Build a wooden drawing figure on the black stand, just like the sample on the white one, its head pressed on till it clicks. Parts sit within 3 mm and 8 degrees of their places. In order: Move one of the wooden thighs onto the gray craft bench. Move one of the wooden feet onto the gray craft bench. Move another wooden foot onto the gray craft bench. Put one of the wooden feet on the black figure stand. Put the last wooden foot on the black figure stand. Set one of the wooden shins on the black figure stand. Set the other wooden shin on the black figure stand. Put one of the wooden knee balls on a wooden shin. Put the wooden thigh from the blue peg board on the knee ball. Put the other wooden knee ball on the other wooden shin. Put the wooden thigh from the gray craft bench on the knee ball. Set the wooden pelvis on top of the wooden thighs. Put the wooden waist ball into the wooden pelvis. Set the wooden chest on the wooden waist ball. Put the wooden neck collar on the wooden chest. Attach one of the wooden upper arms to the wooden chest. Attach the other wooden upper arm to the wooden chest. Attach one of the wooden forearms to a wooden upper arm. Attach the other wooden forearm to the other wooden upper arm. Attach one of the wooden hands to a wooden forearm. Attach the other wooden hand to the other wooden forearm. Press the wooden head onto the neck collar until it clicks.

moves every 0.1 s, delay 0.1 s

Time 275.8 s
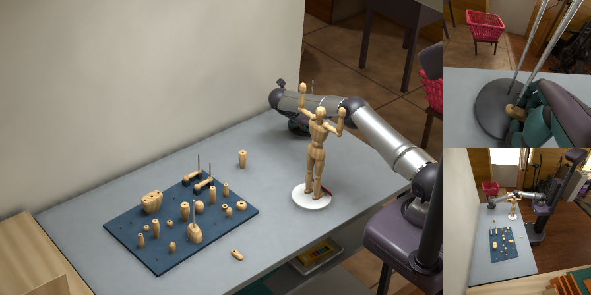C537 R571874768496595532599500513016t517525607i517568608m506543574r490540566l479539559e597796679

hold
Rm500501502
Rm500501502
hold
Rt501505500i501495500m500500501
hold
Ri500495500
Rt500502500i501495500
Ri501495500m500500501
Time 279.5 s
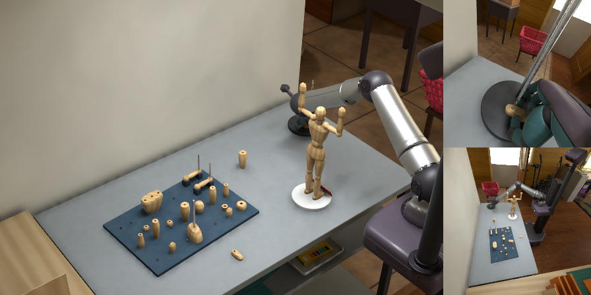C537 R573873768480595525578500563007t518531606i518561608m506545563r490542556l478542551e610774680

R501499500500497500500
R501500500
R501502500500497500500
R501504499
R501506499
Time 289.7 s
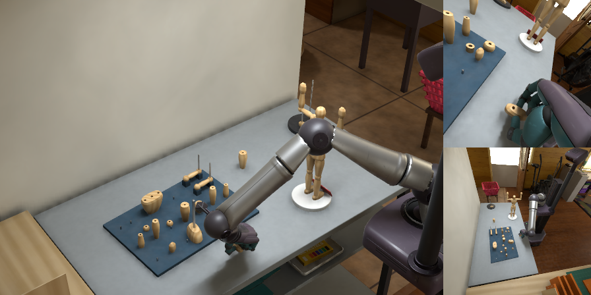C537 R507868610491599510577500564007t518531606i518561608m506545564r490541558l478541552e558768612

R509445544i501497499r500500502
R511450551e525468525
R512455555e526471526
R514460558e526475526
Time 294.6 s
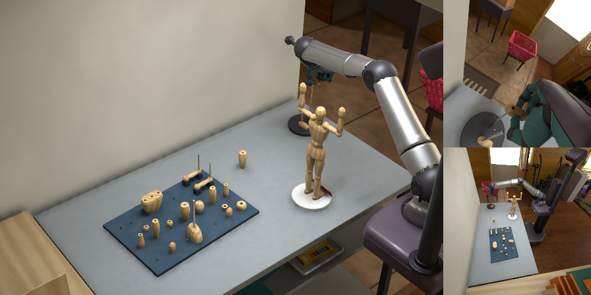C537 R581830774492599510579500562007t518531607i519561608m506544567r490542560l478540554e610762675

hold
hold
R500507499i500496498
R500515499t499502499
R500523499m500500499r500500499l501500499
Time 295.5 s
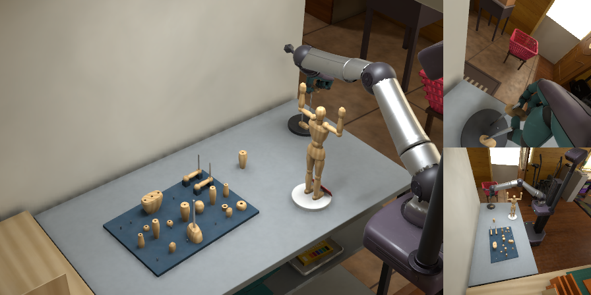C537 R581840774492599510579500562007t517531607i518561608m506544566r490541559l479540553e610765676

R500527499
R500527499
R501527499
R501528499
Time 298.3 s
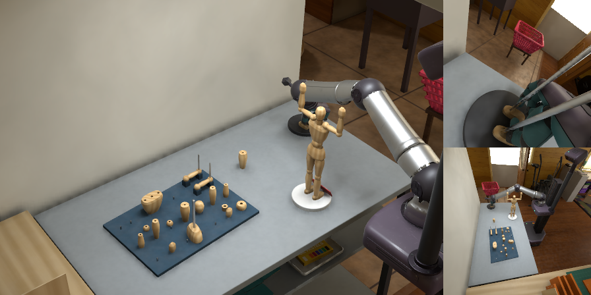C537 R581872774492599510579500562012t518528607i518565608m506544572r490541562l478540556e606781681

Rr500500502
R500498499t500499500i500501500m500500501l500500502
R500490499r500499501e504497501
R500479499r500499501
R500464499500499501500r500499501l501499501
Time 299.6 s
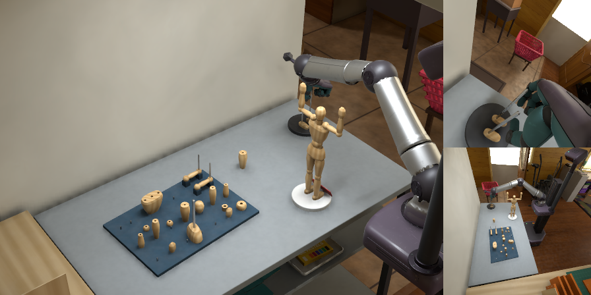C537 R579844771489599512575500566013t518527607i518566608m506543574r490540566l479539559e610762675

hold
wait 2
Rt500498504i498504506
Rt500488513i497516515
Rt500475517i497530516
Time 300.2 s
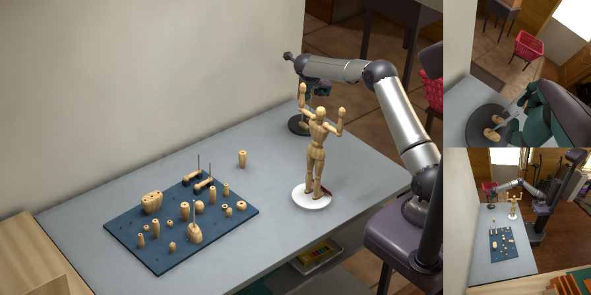C537 R579843771489599512575500566014t518527608i517567610m506543574r490540566l479539559e611762675

Rt499468512i500532508
Rt500475503i501520500
Rt498487498i501508498
Rt498494498
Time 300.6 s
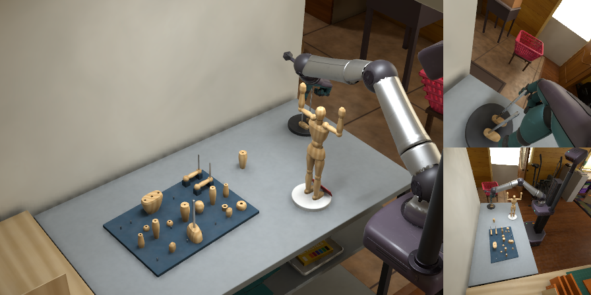C537 R579843771489599512575500566065t517494625i515603624m506543574r490540566l479539559e611762675

hold
hold
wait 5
R500488499t500514502i500485502
R500475498t500517502i500481502e505492497
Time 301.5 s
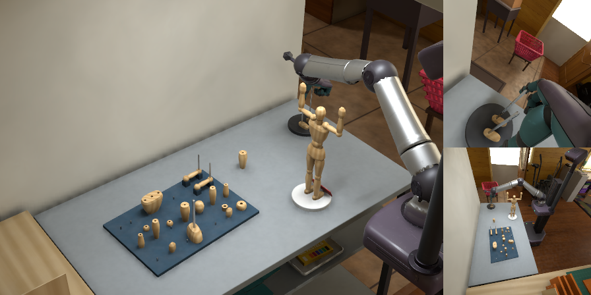C537 R579843771489599512575500566072t515488623i515605623m506543574r490540566l479539559e611762675

R497457495t500515501i500484501e505484492
R494445489t500511500i500488500e504479488
R485439481t500511500i500488500e500475483
R478441472t500513500i500488500
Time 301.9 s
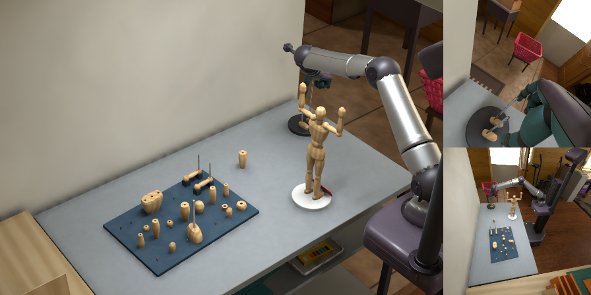C537 R578832770489599512575500566043t515506625i515585625m506543574r490540566l479539559e612757673

R470449462t500511500i500490500
R465458455t500509500i500495500
R461468450500499500500t500499500i500497500
R459476448t500504499i500491499m500500498r500500499l500500499
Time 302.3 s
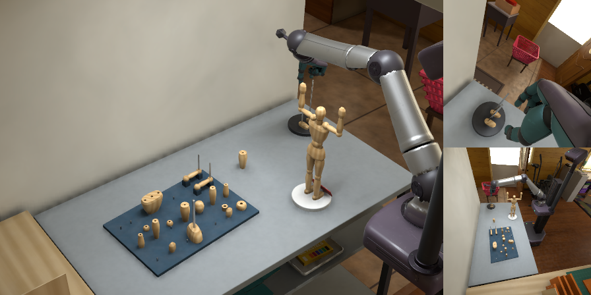C537 R569815760489599512575500566023t515520625i515572625m506543574r490540566l479539559e610748665

R457483446501497501500t500502499i500498499m499500500r499500500l500500501e490481475
R456489445502495502500t500509499i500494499m500500499r500500499l500500499e492482475
R456494444502493503500t500501500i500504500m500500501r500500501l500500501e493484476
R456499443502493503500e491486476
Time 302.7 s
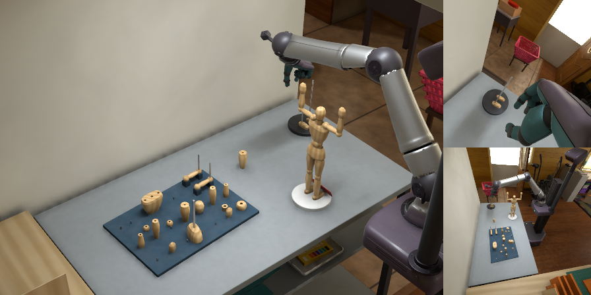C537 R554808742488598513573500568016t515524624i516567625m506543574r490540566l479539559e607741656

R456503443502493503500e489490478
R456506444503493503500e488492480
R457509444503493503500
R457511445502493503500
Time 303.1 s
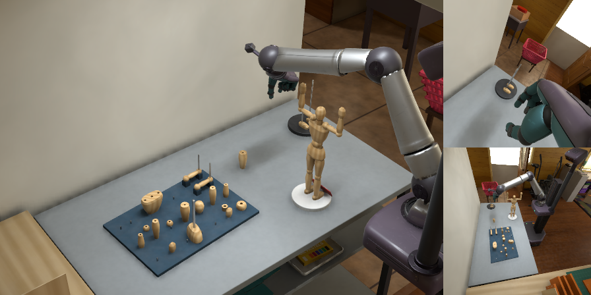C537 R539809724484598515568500574018t515523624i516570625m506543574r490540566l478539560e603736648

R458514445502493503500
R458517446502493503500
R458519446502493503500e479506487
R459522446502494504500e477509489
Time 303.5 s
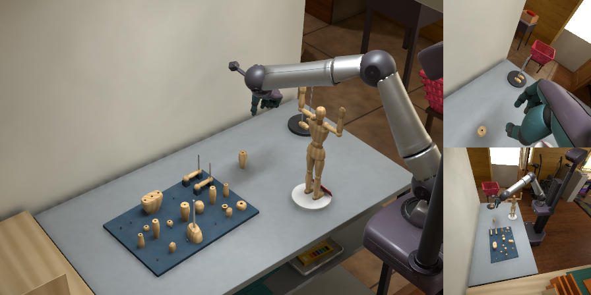C537 R524813706479596516561500579019t515523624i516570625m506543574r490540566l478539560e597736642

R459524447502494504500
R460526448502493504500
R461529449502493503500
R462532451502493503500
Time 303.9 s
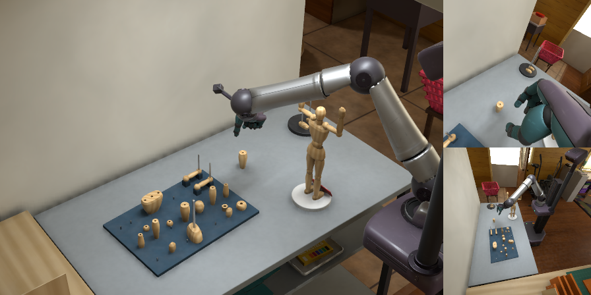C537 R509821688474595517556500583019t515523624i516570625m506543574r490540566l478539560e590739638

R463537452502493504500e469522488
R465541455502493504500e469525489
R470546460501494504500
R475549467501495503500
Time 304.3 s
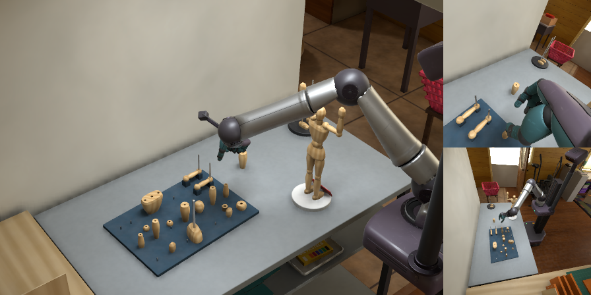C537 R496833673470594517549500587019t515523624i516570625m506543574r490540566l478539560e579745633

R484546478
R492538488
R498523495500499501500
hold
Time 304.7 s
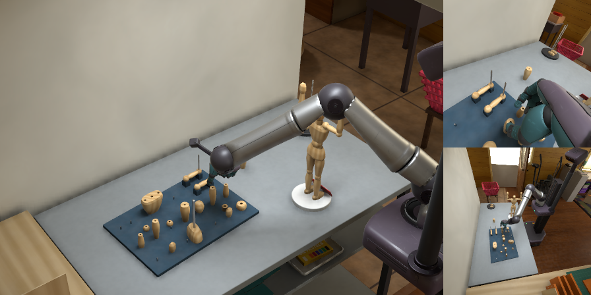C537 R489848664467593517545500589019t515523624i516570625m506543574r490540566l478539560e571754630

R501502499
hold
hold
R502505500
R503511500
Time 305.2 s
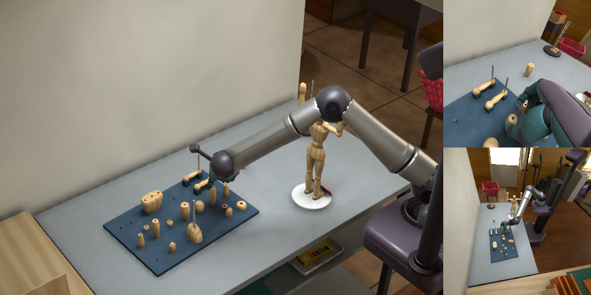C537 R489851663466593516544500590019t515523624i516570625m506543574r490540566l478539560e570755630

R503518500
R502520499500499500500e493513503
R501520499
R501517499
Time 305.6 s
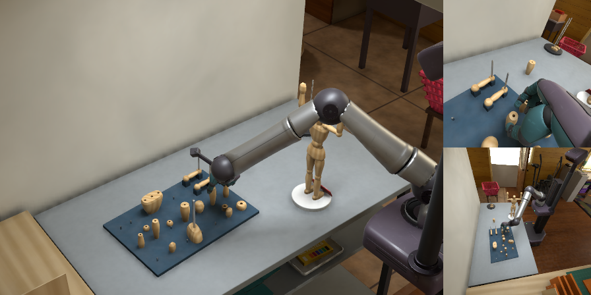C537 R489856663467593516544500590019t515523624i516570625m506543574r490540566l478539560e568758631

R501512500
hold
hold
hold
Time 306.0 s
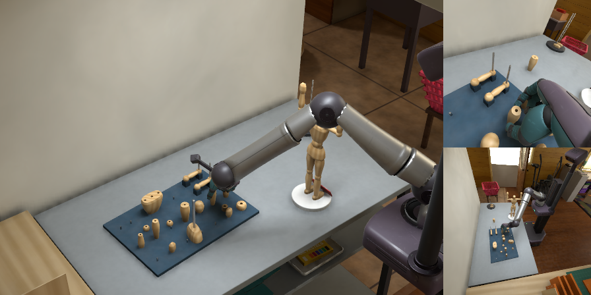C537 R489861663466593516544500590019t515523624i516570625m506543574r490540566l478539560e567761631

Rt500504500i500497500
hold
Rt500504500
Rt500503500i500497500
Rt500503500
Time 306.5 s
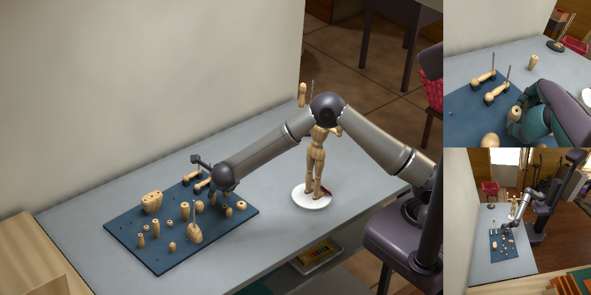C537 R489861663466593516544500590013t515527624i516568625m506543574r490540566l478539560e567761631

Rt499503500i499497500
Rt499503500i499497500
Rt500501500i500497500
Rt501503499i501497499r500500499l500500499
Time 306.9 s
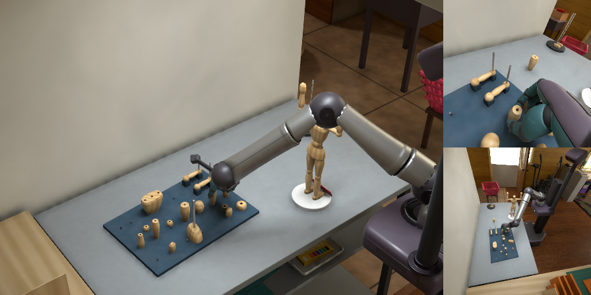C537 R489861663466593516544500590010t515530624i515565625m506543574r490540566l478539560e567761631

Rt501509498i501492498m500500497r500500497l501500497
Rt502514496i502488496
Rt501513496m500500497r500500497l501501497
R502497500t501513496i502487496m500500497r500500497l501500497
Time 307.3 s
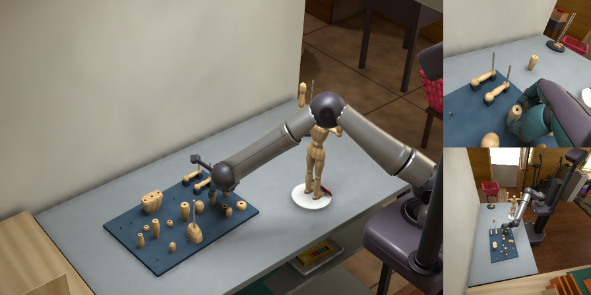C537 R489861663466593516544500590007t515531624i516564625m506543571r490540564l479539557e567761631

R502488500m500500497r500500497l500500498
R502475500501501500500m500500497r500500497l500500498
R503458503501503500500m500500497r500500497l500500498
R506445506500505500500e516476501
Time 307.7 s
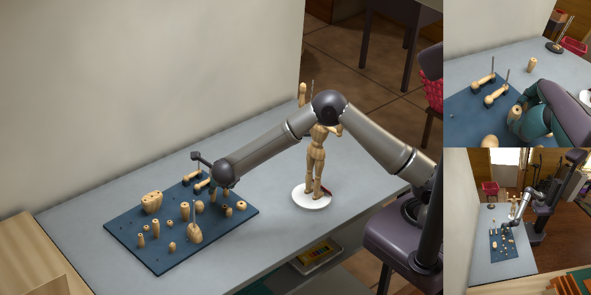C537 R489857663466593517544500590007t515532624i516564625m506544568r490540560l479540554e568759631

R511436513500508500500m500500497r500501498l500501498e521473504
R517435521499510500500
R523438529500511500500
R528443535500511500500t502513496m500501498r500501499l500501499
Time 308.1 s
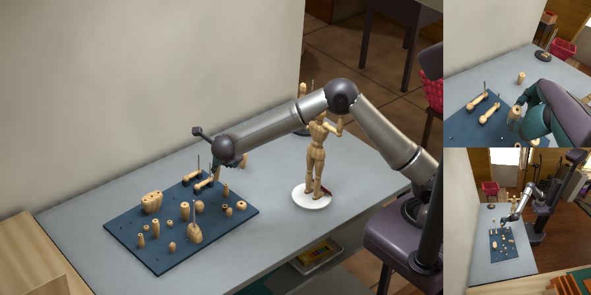C537 R493837668468593519552500585007t515532624i516564625m506544564r490541558l478541552e574750631

R533450541500511500500
R536456546500512500500
R538462549500512500500r499501499
R540466551500511500500e524487514
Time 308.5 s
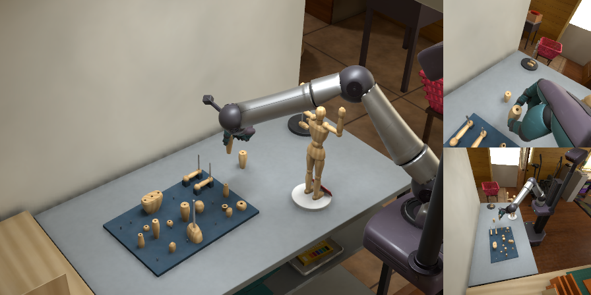C537 R503820682471593523563500578008t515532624i516564625m506545563r490541557l478541551e583742634

R541470553500511500500e523490516
R543474554500511500500e521493517
R543478555500512500500
R544482556500512500500
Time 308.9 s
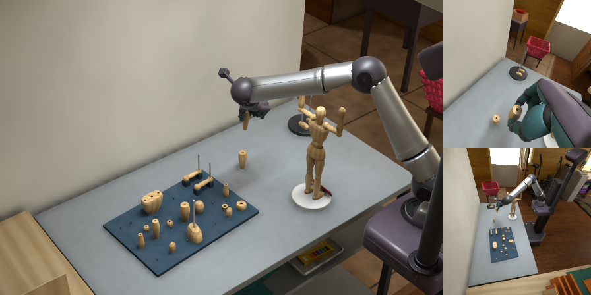C537 R517811700474593527572500569008t515532624i516564625m506545563r490542556l478542551e592737638

R544485557500512500500
R545487557500511500500
R545489557500511500500
R545491557501511500500e511507522
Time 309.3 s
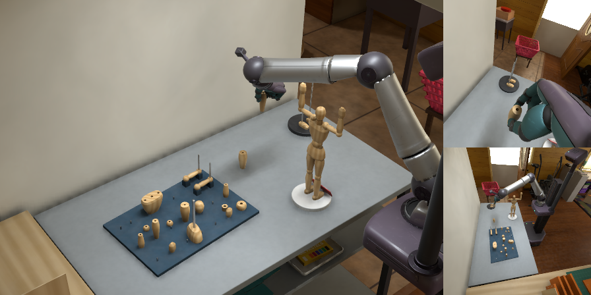C537 R531806719478593530581500559008t515532624i516564625m506545563r490542556l478542551e597737643

R545494557501511500500
R545496558501511500500
R545498558500511500500
R545500557500511500500
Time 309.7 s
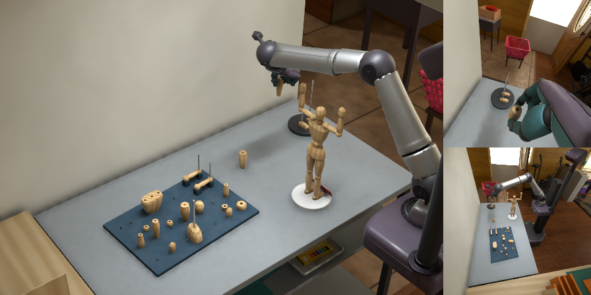C537 R546804738482593533588500548008t515532624i516564625m506545563r490542556l478542551e600739650

R544503557500511500500
R545506557501511500500e504530533
R543510555501510500500
R540514551501509500500
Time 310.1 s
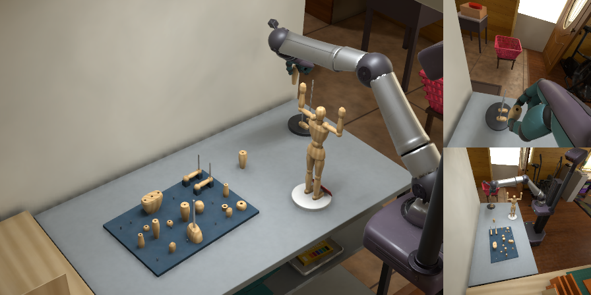C537 R561805757486593534593500537008t515532624i516564625m506545563r490542556l478542551e601747659

R531518538
R520519525500503500500
R511514512
hold
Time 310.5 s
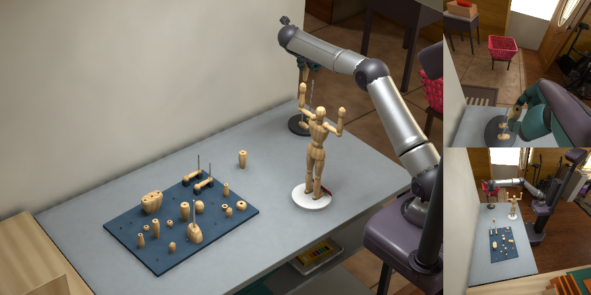C537 R571811770489593535595500530008t515532624i516564625m506545563r490542556l478542551e603757668

hold
hold
hold
R500501498501500499500
R499502498501501498500
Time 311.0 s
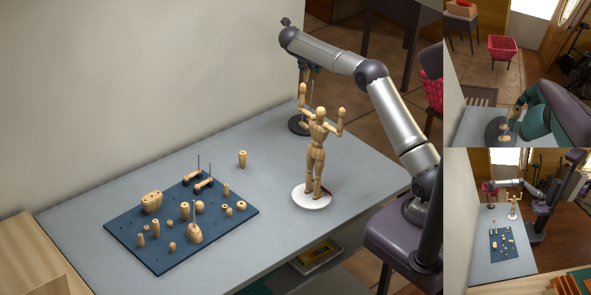C537 R571813770489593535595500530008t515532624i516564625m506545563r490542556l478542551e603758669

R499504498
R500505499
R501505499500500499500
R502505499
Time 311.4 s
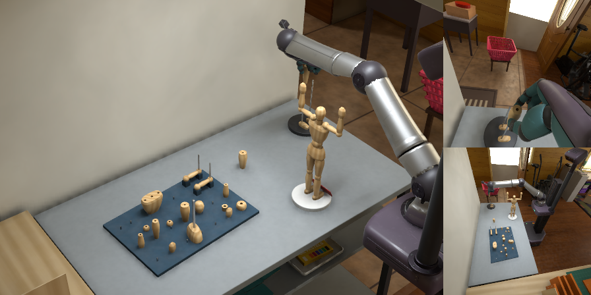C537 R571814770491593536596498530008t515532624i516564625m506545563r490542556l478542551e602759669

R501506499
R501506499
hold
hold
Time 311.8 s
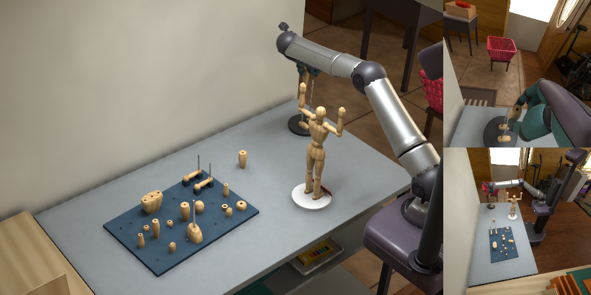C537 R571816770491593536595497530008t515532624i516564625m506545563r490542556l478542551e601760669

hold
Rt503513496r500501499
hold
hold
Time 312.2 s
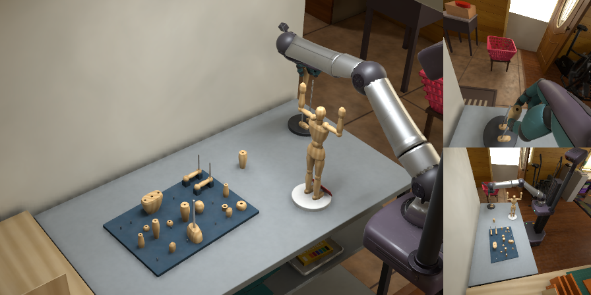C537 R571817770491593536595497530008t516532624i516564625m506545563r490542556l478542551e601760669

R501508499
R501518499
R501531499
R501539500
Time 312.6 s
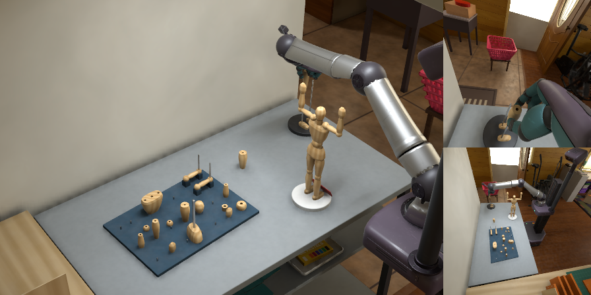C537 R571820770491593536595497530008t516532624i516564625m506545563r490543556l478542551e601760669

R501545499
R501547499
R501548499e498520509
R501548499
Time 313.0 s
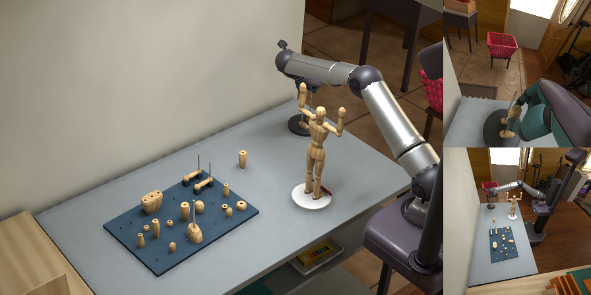C537 R571835770491593536595497530008t516532624i516564625m506545563r490543556l478542551e600764671

R501547500
R501545499
R500539499
R501530499
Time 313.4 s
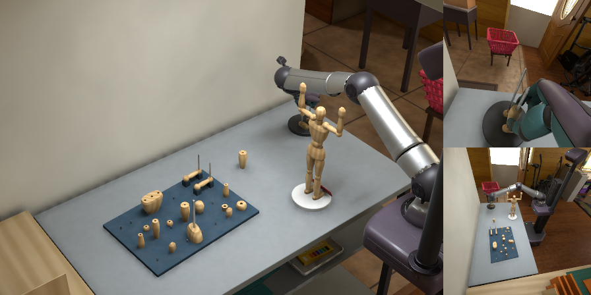C537 R571850770492593536595497530008t516532624i516564625m506545563r490543556l478542551e599771674

R501518500t500513496
hold
hold
hold
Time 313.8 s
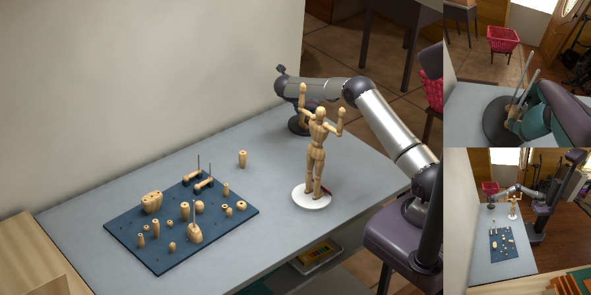C537 R571857770491593536595497530008t515532624i516564625m506545563r490543556l478542551e598775675

Rt501509498i501491498
R501499499t500503499i500497499
R501498499t500499500i500501500
R501496499t500497500i500503500
R500487499t500496500i500503500
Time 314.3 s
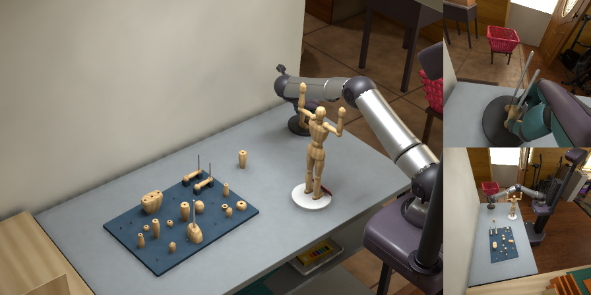C537 R571857770491593536595497530010t515530624i515566625m506545563r490543556l478542551e598775675

R500475499
R500458498t500496500m500499504r500498502l500499502
R499445497i500501500m500499506r500498506l501497503
R498434495t500497500i500501500m500500506r500500505l501498505e508472491
